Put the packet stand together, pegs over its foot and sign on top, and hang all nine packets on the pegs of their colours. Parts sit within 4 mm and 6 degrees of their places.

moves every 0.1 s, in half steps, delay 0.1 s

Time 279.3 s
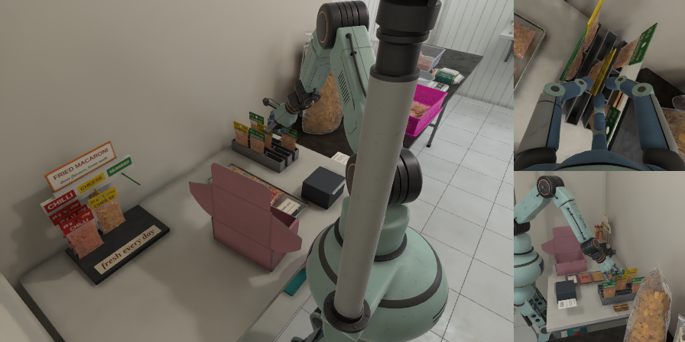C539 R515676539456582537563499578022t500481647i516509646m484509647e549556462

Rt500505500i497498500m504498500
Rt500505500i496498500m505497500
Rt500505500i496498500
Rt500505500i496498500m505497500
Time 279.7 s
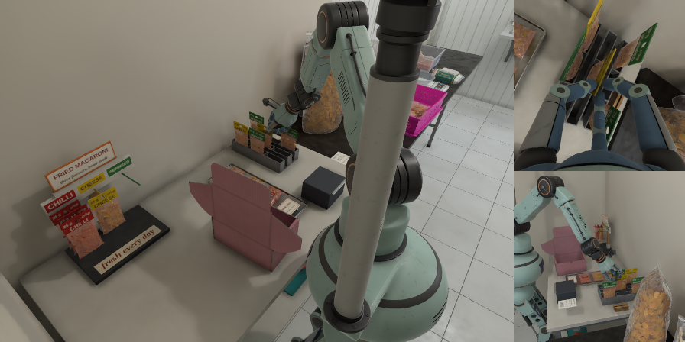C539 R515676539456582537563499578010t500487647i512507646m489507647e549556462

Rt500505500i496498500m505497500
Rt500501499i496497500m503498499
Rt500500499i496497500m500500499
Ri495496500
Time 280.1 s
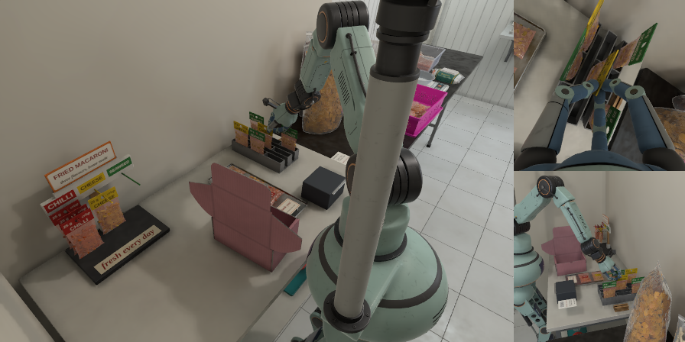C539 R515675539456582537563499578004t500490648i509506647m492505648e549556462

Rt500503499i498498499m503498499
Rt500507497i496497496m507495496
Rt500510495i492494493m511493494
Rt500510495i490493493m511493493
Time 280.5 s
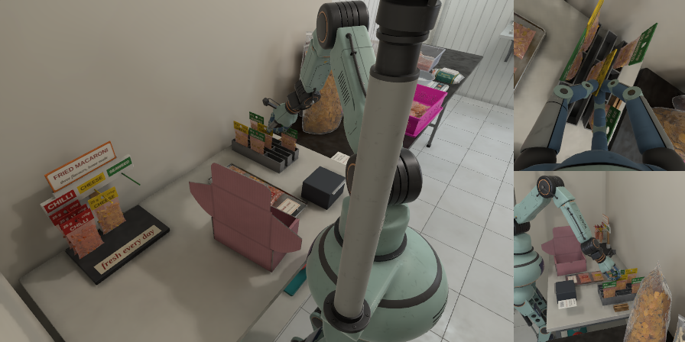C539 R515676539456582537563499578002t500490647i507505647m493505646e549556462

R500496500m510493494
R500476500
R500452500
R500426500
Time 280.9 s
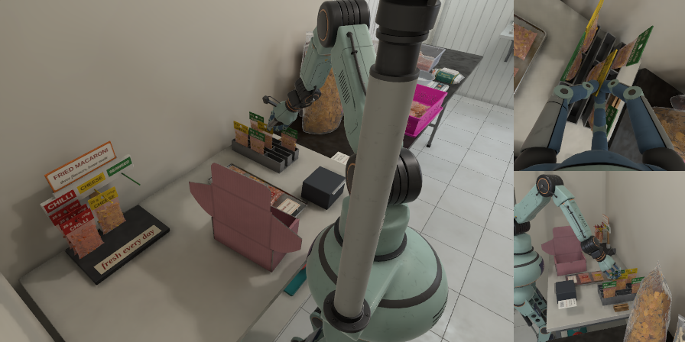C539 R515672539456582537563499578000t500491646i506504646m494504646e549555461

R500406500
R500396498
R500392498
R496394493500496500500
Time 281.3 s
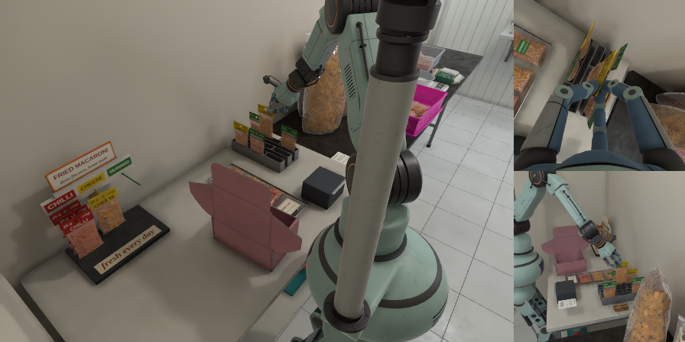C539 R514651539456582537563499578000t500491646i506504646m494504646e550544452

R488404482500492500500
R465442456502482498500
R443482430504472497500
R431500420506466499500
